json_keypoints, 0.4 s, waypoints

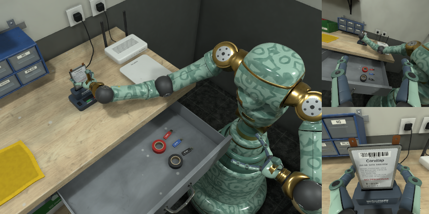R 470 -565 278, 0 -99 -13, -100 0 1, 63, tips 0 -37 97, 0 37 97. L 364 115 413, -4 -100 -7, -98 2 21, 83, tips 0 50 96, 0 -49 97. Camera 776 216 1021, -44 -46 -77, -72 69 0
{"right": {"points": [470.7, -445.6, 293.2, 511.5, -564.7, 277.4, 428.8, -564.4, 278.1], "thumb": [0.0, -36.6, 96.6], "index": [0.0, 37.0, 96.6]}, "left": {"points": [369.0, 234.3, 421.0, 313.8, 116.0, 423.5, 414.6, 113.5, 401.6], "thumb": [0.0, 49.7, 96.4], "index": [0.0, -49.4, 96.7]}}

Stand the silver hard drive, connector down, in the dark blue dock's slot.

{"right": {"points": [470.7, -445.4, 282.8, 504.2, -564.5, 267.2, 436.3, -564.3, 267.8], "thumb": [0.0, 9.2, 78.7], "index": [0.0, -21.0, 59.6]}, "left": {"points": [369.0, 234.2, 420.8, 313.8, 115.9, 423.4, 414.7, 113.4, 401.6]}}
